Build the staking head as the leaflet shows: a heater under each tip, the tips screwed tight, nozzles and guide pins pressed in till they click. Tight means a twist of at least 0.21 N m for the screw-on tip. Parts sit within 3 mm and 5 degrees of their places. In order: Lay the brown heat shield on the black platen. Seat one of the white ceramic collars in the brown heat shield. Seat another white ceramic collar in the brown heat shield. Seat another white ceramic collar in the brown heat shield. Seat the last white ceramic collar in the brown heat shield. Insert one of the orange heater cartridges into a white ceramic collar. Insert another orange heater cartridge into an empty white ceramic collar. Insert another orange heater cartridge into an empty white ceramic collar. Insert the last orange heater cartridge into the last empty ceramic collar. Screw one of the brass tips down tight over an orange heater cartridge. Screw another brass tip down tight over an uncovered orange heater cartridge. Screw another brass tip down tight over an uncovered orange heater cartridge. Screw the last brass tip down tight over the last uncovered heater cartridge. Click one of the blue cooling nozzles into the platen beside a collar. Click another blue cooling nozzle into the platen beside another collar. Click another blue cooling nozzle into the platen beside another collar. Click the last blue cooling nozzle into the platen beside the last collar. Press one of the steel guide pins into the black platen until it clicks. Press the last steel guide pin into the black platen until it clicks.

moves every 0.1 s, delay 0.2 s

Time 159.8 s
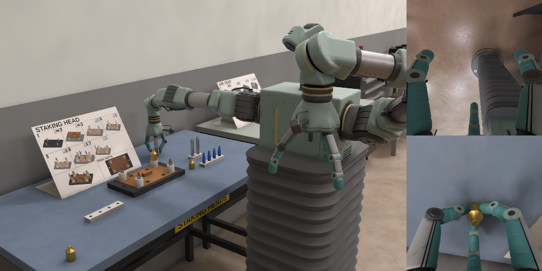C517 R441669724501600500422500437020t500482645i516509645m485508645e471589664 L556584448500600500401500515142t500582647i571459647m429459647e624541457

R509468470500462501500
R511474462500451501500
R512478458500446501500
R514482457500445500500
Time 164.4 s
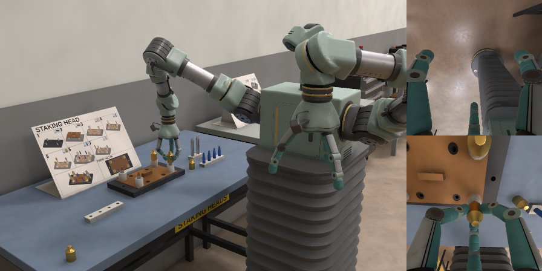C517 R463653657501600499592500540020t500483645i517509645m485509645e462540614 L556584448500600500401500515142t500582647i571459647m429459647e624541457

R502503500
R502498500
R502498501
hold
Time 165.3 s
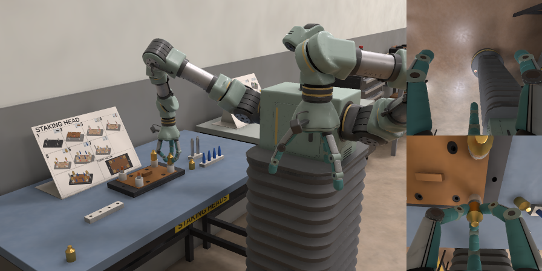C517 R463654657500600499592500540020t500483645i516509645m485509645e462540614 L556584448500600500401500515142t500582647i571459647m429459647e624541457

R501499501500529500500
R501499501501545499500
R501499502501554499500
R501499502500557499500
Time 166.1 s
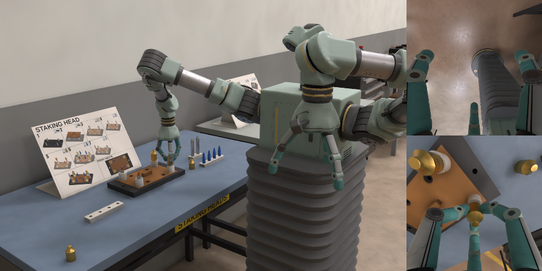C517 R463654657501600499589499454020t500483645i516509645m485509645e457550605 L556584448500600500401500515142t500582647i571459647m429459647e624541457

R502499502500559499500
R502499502500558499500
R503499502500558500500
R503499501501558500500
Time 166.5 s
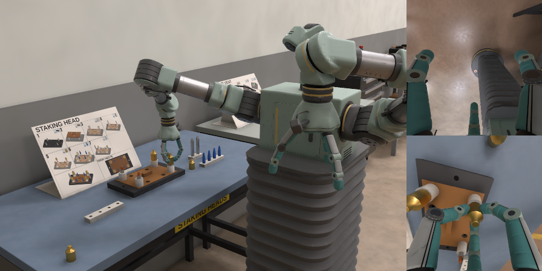C517 R463654658501600499542499409020t500483644i516509645m485509645e454557601 L556584448500600500401500515142t500582647i571459647m429459647e624541457

R503499501501559500500
R503499501500559499500
R503499501500559499500
R503499501500559500500
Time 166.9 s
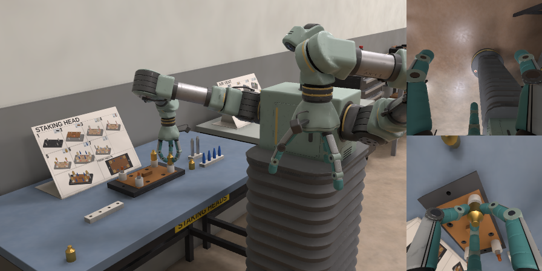C517 R463654658500600499486499401020t500483644i517509645m485509645e453563598 L556584448500600500401500515142t500582647i571459647m429459647e624541457

R503499501500558500500t501518490m526487483
R503499500500558500500
R503499500500559499500
R502500500500559499500
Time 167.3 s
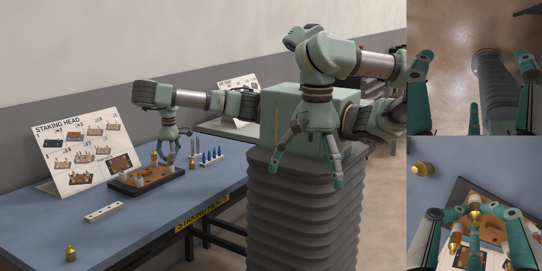C517 R463654658500600499429499430020t500483644i517509645m485509645e451570595 L556584448500600500401500515142t500582647i571459647m429459647e624541457

R502499500500559499500
R502499500500558500500
R502500500500558500500
R502499500500558500500t501518490i472485480
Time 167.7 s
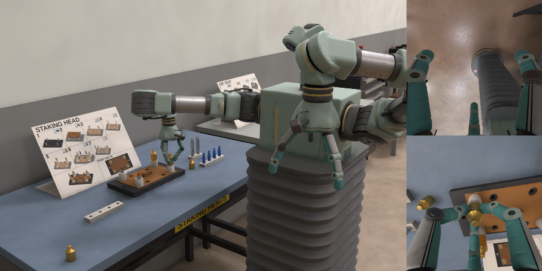C517 R463654658500600499400500497020t500483644i517509645m485509645e450580592 L556584448500600500401500515142t500582647i571459647m429459647e624541457

R502499500500558500500
R502499500500558500500
R501500500500558500500
R501500500500558499500
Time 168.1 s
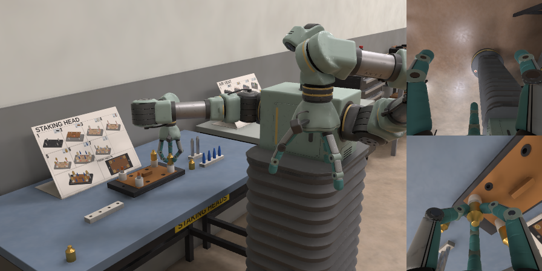C517 R464654658500600499415500552020t500483645i517509645m486509645e450586591 L556584448500600500401500515142t500582647i571459647m429459647e624541457

R501499500500557499500
R501499500500557499500
R501499500500557500500t501519490i471486480m524487483
R500500500500558500500
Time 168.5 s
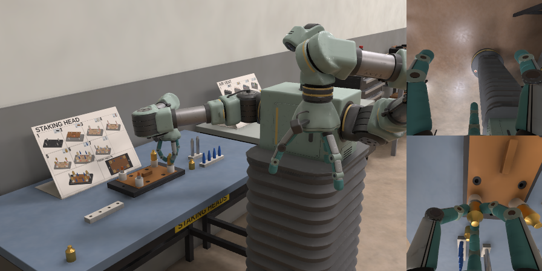C517 R464654657500600499472501596020t500482645i517509645m486509645e451597590 L556584448500600500401500515142t500582647i571459647m429459647e624541457

R501500500500558500500
R501500501500558500500
R501499501500558500500t501519490m525488484
R500499501500546500500
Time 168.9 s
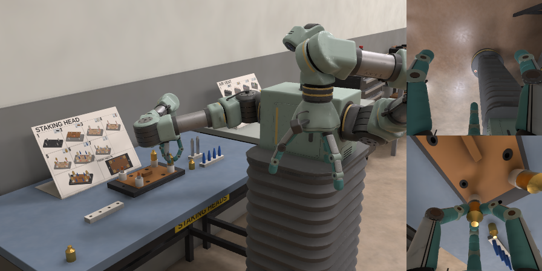C517 R463654657500600500529500596020t500482645i517509645m485508645e452603590 L556584448500600500401500515142t500582647i571459647m429459647e624541457

R501499501500529500500
hold
R501499501500504500500
hold
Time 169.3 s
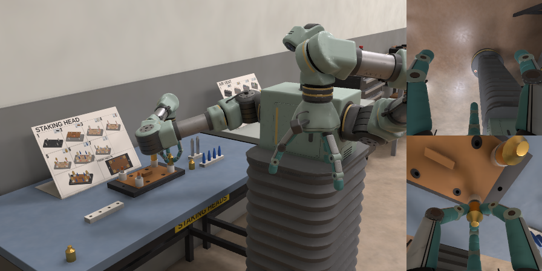C517 R463654657500600500570500571020t500482645i516509645m485508645e454610591 L556584448500600500401500515142t500582647i571459647m429459647e624541457

hold
R501500501500496500500t501513494i479489487m518491490
R501500501500493500500t500504498i493497497m506497497
R501500501500491500500t500499500i501500500m500501500
R501500501500487500500t500498500i502501500m499501500
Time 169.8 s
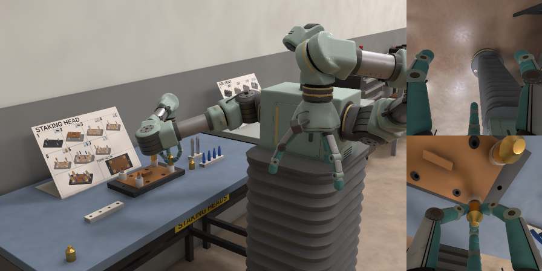C517 R463654657500600500570500571020t500482645i516509645m484508645e454610591 L556584448500600500401500515142t500582647i571459647m429459647e624541457

R501500501500469500500t500497500i503501500m498502500
R501499501500448500500t500496500i504502500m497503500
R501499501500432500500t500491501i508504501m492507501e494469494
R501498501500425500500i506504501
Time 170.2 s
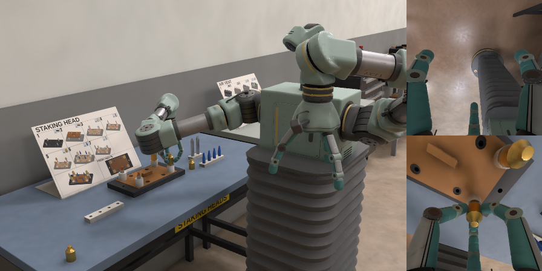C517 R463655657501600500559500581026t500479645i519511645m482509645e453609591 L556584448500600500401500515142t500582647i571459647m429459647e624541457

R501498501500423500500i505503501m494504501
R501498501500423500500t500498500
R501499500500423500500t500498500
R501499500500423500500
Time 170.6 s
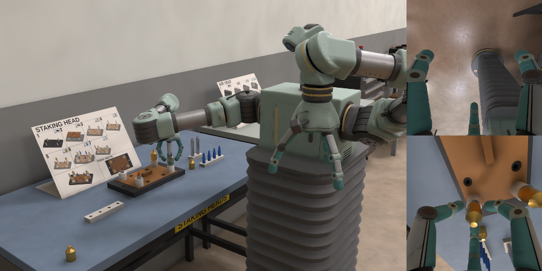C517 R463655658500600500483500599043t500471646i525515646m475515646e451599590 L556584448500600500401500515142t500582647i571459647m429459647e624541457

R501499500500423500500
R501498500500423500500
R501498500500423500500
R502498500500422500500e501468504
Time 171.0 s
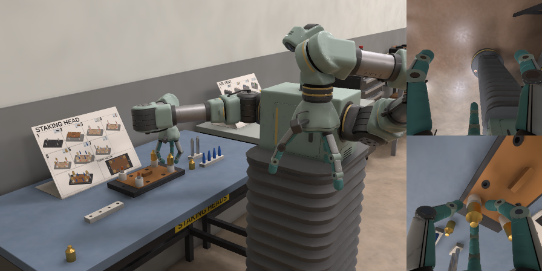C517 R463655658500600500413500550046t500469646i526515646m473516647e451589590 L556584448500600500401500515142t500582647i571459647m429459647e624541457

R502498501500422500500
R502498500500423500500
R501499500500423500500
R501499500500423500500
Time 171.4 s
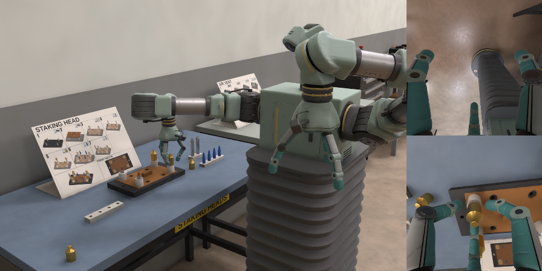C517 R463655658500600500411500455046t500469646i527515646m473516647e451577593 L556584448500600500401500515142t500582647i571459647m429459647e624540457

R501499500500423500500
R501498500500423500500t500503501i497499501m504498500e505471508
R501498500500423500500t500504501i497498501m504497500
R502498500500422500500t500504500i496498500
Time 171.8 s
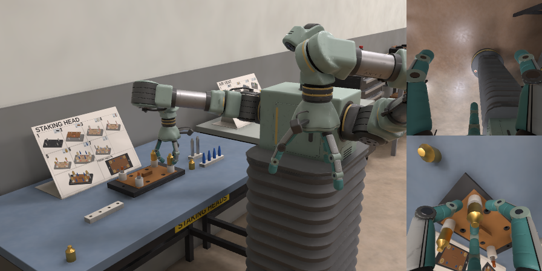C517 R463655658500600500477500403046t500469646i527515646m473516647e452568596 L556584448500600500401500515142t500582647i571459647m429459647e624541457

R502499500500422500500t500506498i493496497m507495497
R501499500500422500500t500501500i499499500m501500500
R501499500500423501500
R501498500500423501500t500502500i499499501m501500501
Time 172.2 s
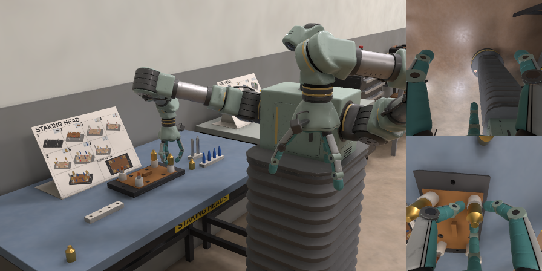C517 R463655658500600500552499415035t500474646i522513646m478512646e453561599 L556584448500600500401500515142t500582647i571459647m429459647e624540457

R502498500500423501500t500505500i496498500m503498500e511472515
R502498500500427500500t500505500
R502499500500450500500t500504500i496498500m504498500
R501499500500476500500t500505500i496498500m504498500
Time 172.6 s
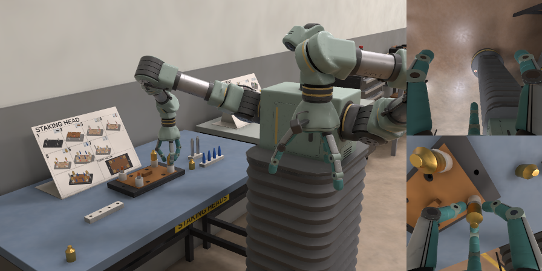C517 R463655658500600500600500496029t500478646i519511646m481511646e457550606 L556584448500600500401500515142t500582647i571459647m429459647e624541457

R501499500500497500500t500505500i496498500m499500500
R501498500500509500500t500501499i499499499m501499499
R501499500500530500500t500509495i488492493m513492493
R502499500500552500500t500516491i479488487m522487487
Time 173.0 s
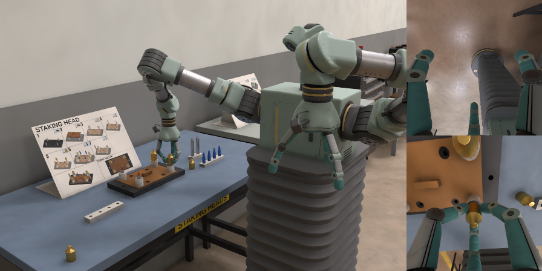C517 R463655658500600500596500527024t500481647i517510647m482511647e458548607 L556584448500600500401500515142t500582647i571459647m429459647e624541457

R501498500501568500500t500517491i479488487m522487487
R501498501501575500500t500516492m520487488e491524481
R501498501500576500500t500517492i479488487m521486487
R501498501500577501500t500519490i476486484m523484484
